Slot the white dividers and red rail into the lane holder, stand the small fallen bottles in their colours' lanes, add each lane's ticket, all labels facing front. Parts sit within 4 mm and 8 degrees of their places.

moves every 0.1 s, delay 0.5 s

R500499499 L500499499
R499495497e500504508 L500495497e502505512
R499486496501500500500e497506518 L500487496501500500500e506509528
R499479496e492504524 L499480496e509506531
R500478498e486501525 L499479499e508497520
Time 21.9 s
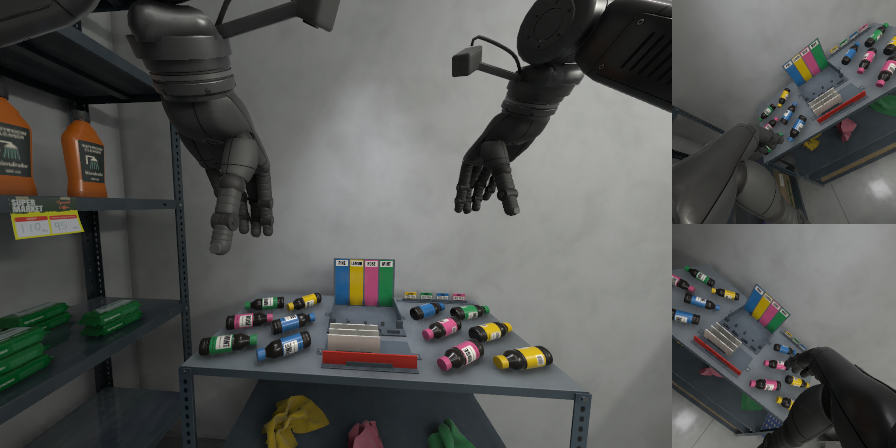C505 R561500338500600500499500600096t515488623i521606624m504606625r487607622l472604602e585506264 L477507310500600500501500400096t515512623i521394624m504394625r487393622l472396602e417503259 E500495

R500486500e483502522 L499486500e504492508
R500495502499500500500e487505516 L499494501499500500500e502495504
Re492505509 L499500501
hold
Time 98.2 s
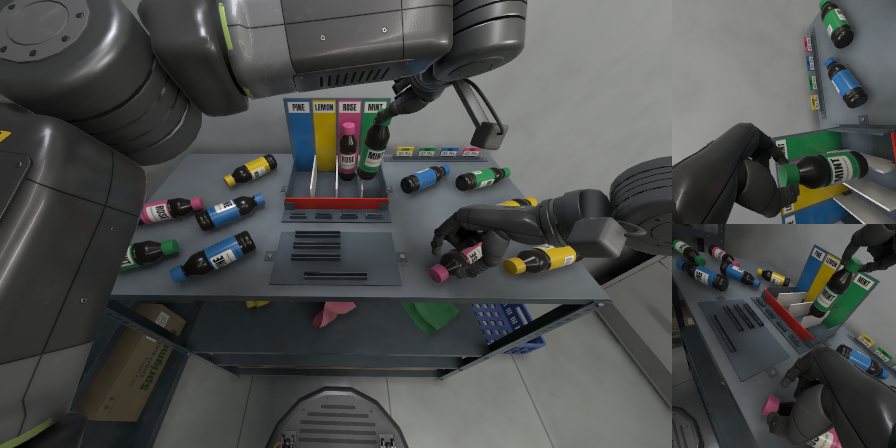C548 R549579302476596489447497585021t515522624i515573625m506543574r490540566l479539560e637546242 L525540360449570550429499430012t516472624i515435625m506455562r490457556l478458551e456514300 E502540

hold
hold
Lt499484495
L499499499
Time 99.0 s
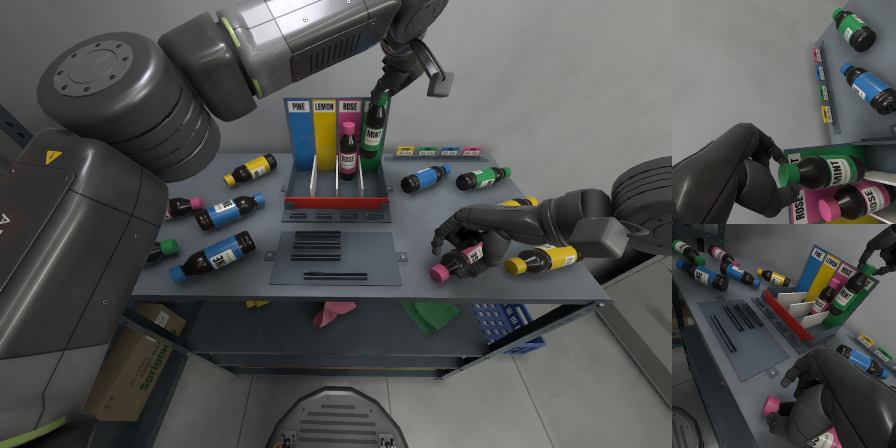C548 R549578302476596489447497585021t515522624i515573625m506543574r490540566l479539560e637546241 L525540377461577551421500439012t515472624i515435625m506455562r490457556l478458551e457519302 E502540

L498498499
hold
hold
R499506499t500499501i500501500 L499499498499500499500
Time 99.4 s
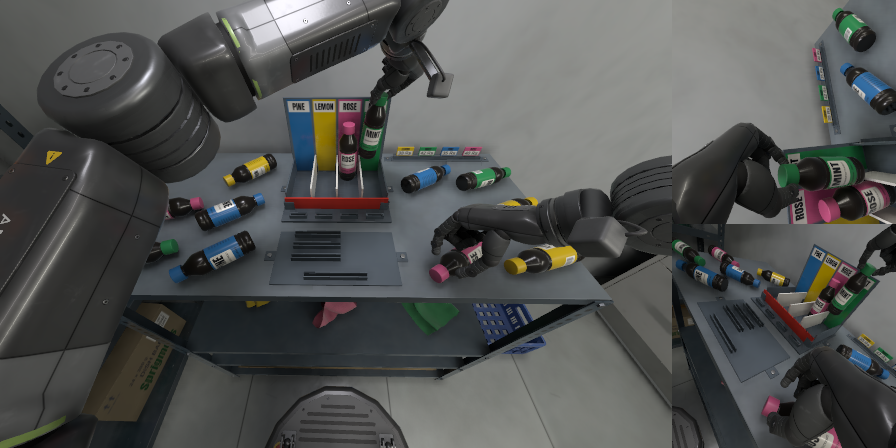C548 R549579302476596489447497585021t515522624i515573625m506543574r490540566l479539560e637546242 L525540377461577551421500439012t515472624i515435625m506455562r490457556l478458551e457519302 E502540

R498513498 L500499498498500498500
R498519498 L501500497496500496500
R499519498 L502500497495501494500
R499517499 L501504498495501494500
R499513499 L500508500496500495500
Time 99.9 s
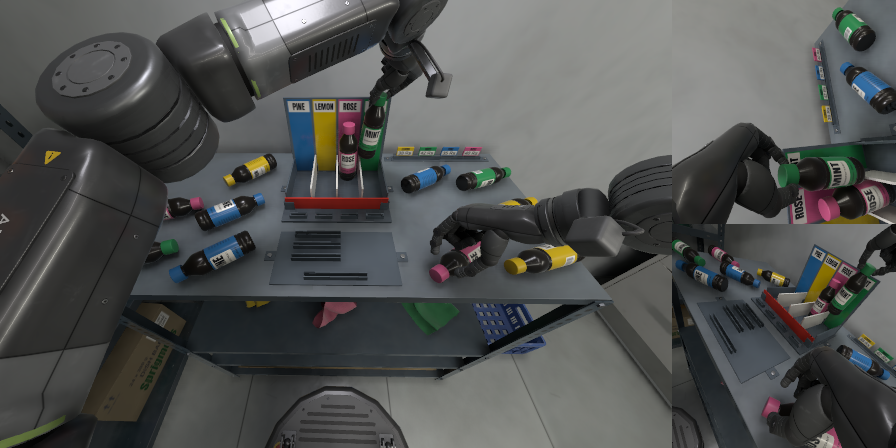C548 R549579302476596489447497585021t515522624i515573625m506543574r490540566l479539560e637546242 L525540377461577551421500439012t514472624i515435625m506455562r490457556l478458551e457519302 E502540

L499511501
R499502499 L499509501499500499500
L499506500
hold
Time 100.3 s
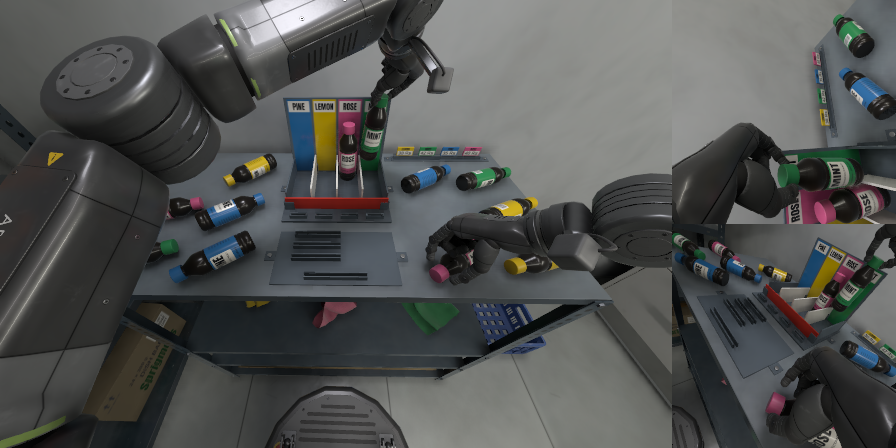C548 R549586302476596489447497585023t515521625i515574625m506543574r490540566l479539560e637548241 L526541376466581547420501440012t514472624i515435625m506455562r490457556l478458551e456521302 E502540

hold
hold
hold
hold
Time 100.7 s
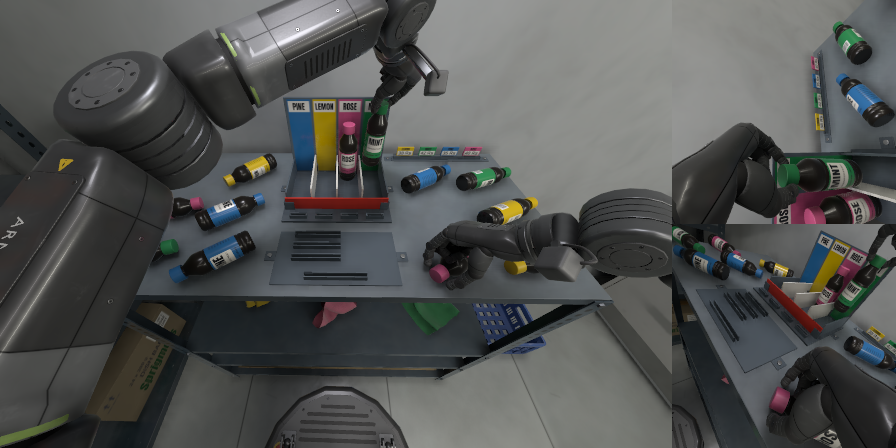C548 R549588302476596489447497585023t515521625i515574625m506543574r490540566l479539560e637548241 L526545377468584544420502440012t514472624i515435625m506455562r490457556l478458551e456523303 E502540

hold
L498497498t502484496
hold
hold
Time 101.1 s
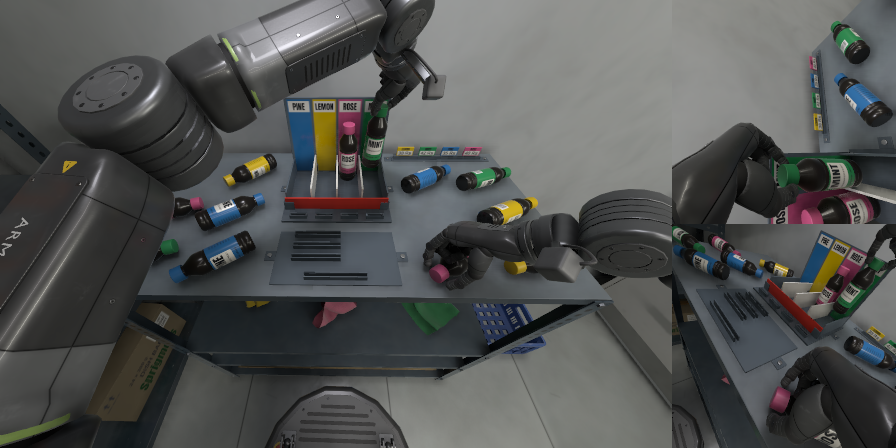C548 R549588302476596489447497585023t515521625i515574625m506543574r490540566l479539560e637548241 L526546377468584544420502440012t514472624i515435625m506455562r490457556l478458551e456523303 E502540

hold
R500499499t500504500i500497500 L499503500
R500500499t500506500i500495500 L499509501
Rt500506500i500495500 L499518502
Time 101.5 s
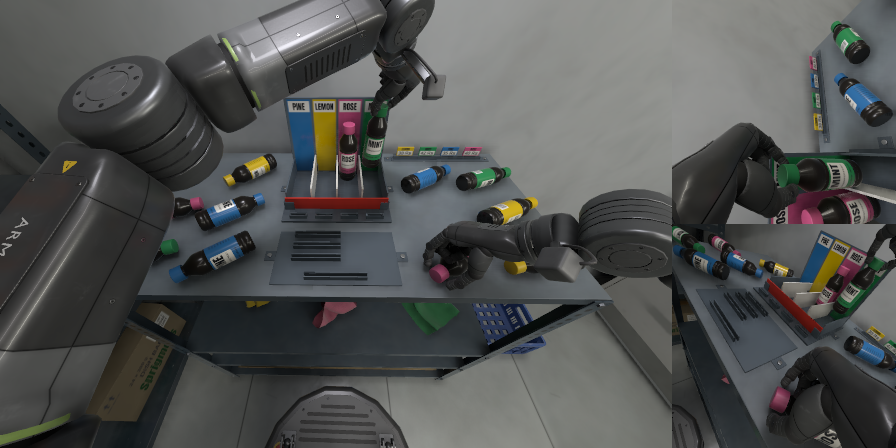C548 R549588302476596489447497585023t515521625i515574625m506543574r490540566l479539560e637548241 L526546377468584544420502440012t515472624i515435625m506455562r490457556l478458551e456523303 E502540

Rt500506500i500495500 L499522502
Rt500505500i500495500 L500521501
Rt500506500i500495500 L500515500
Rt500504499i500496499
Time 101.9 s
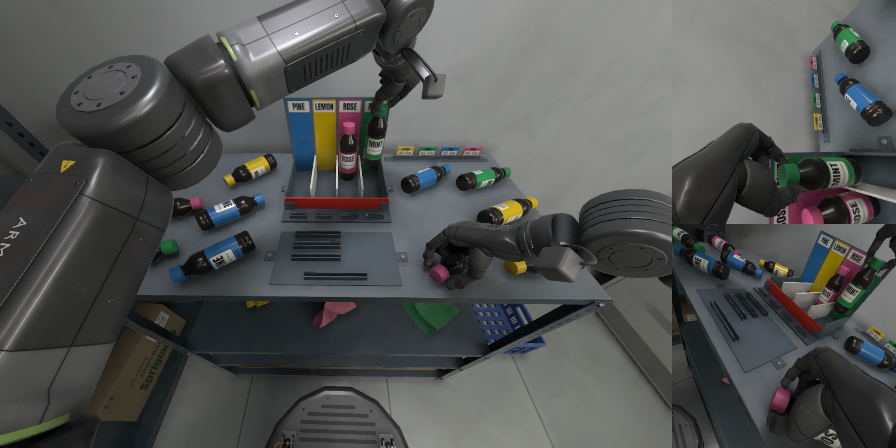C548 R549588302476596489447497585021t515522625i515573625m506543574r490540566l479539560e637549241 L526546377468584545420502440012t515472624i515435625m506455562r490457556l478458551e456524304 E502540

Rt500510497i501489497m500500498r500500498l500501498 L499501498
Rt501516494i502483494m500500497r500500497l500500497
Rt502517494i503483495l501500497
Rt502518494i503482495m500500497r500500497l501500497
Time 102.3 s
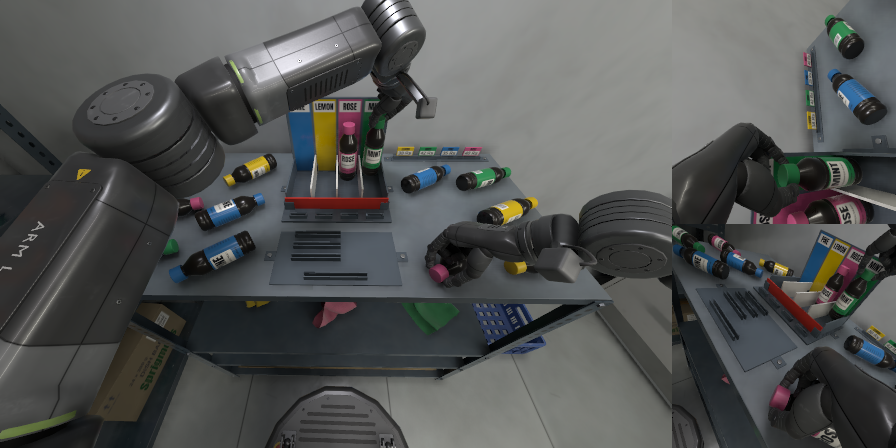C548 R549589302476596489447497585013t515528625i515568626m506543574r490540566l479539560e637549241 L526554378468584544420502440012t515472624i515435625m506455562r490457556l478458551e454528305 E502540

Rm500500497r500500497 L499498499
Rm500500497l500500498
Rm500500497r500500497l500500498
hold
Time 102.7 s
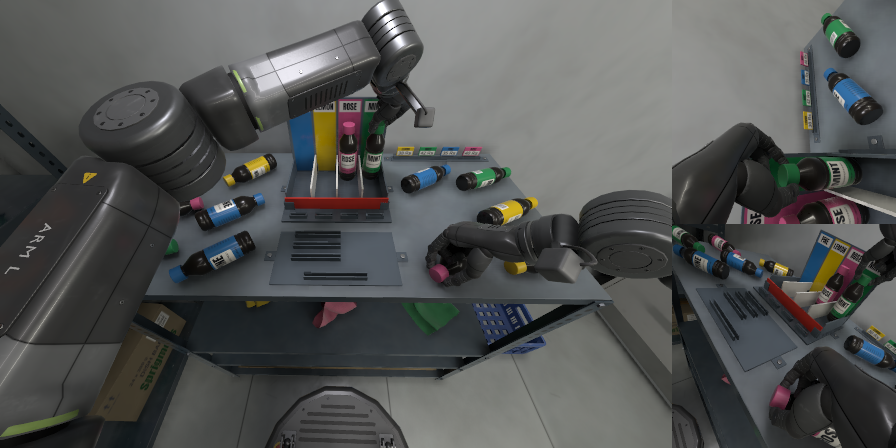C548 R549589302476596489447497585011t515529624i515567625m506544572r490540564l479539557e637549241 L526556378468584545420502440012t515472624i515435625m506455562r490457556l478458551e454528305 E502540

R498498499m500500497r500501497l500501498
hold
Rm500500497l500501498
R499498499m500501498r500501498
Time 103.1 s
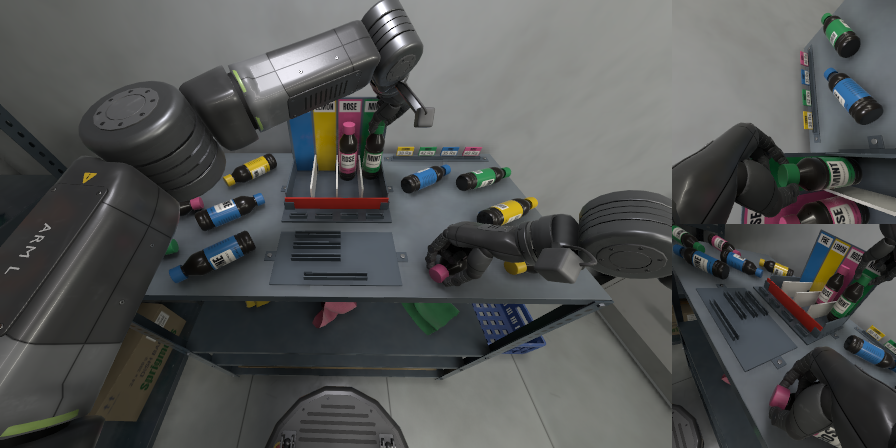C548 R549589302476596489447497585011t515529624i516567625m506544568r490540561l479539555e637549241 L526556378468584544420502440012t515472624i515435625m506455562r490457556l478458551e454528305 E502540

hold
hold
R500492499501500498500m500501499r499502499l500501499 L498499500499501500500
R501485500501500497500 L498500501499502499500
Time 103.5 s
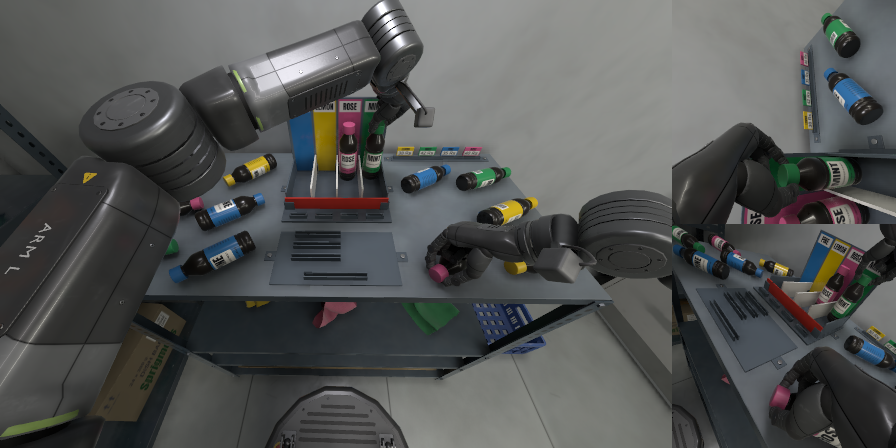C548 R549589302476596489447497585011t515529624i516567625m506544565r490541558l479540552e637549241 L526556378468584544420502440012t515472624i515435625m506455562r490457556l478458551e454528305 E502540

R502473501502500495500 L497501502498503499500
R503464503502500493500 L497501501498503499500
R506457505503500491500e496483511 L497503500e499499500
R510455506503500491500 L498505499
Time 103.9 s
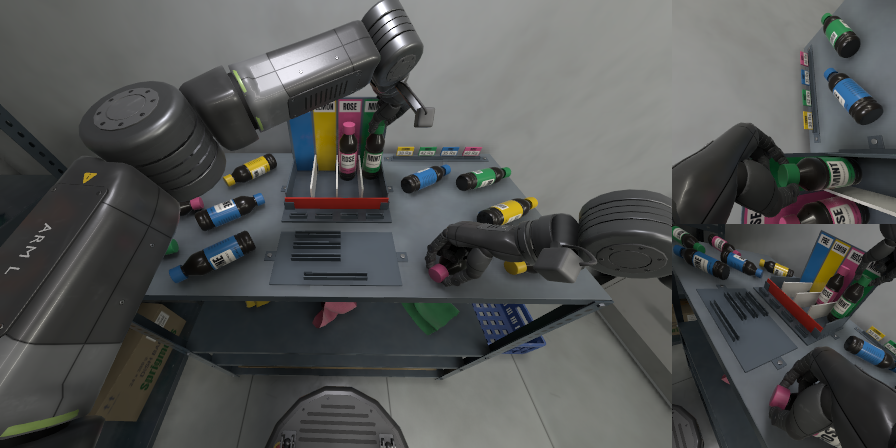C548 R549588302476596489447497585012t515529624i516567625m506545563r490542556l478541551e637548241 L526556378468584544420502440012t515472624i515435625m506455562r490457556l478458551e454528305 E502540

R515455509504500491500 L497504501
R517459510504500492500 L496502502
R519464512504500493500 L496502503
R519471512504500493500
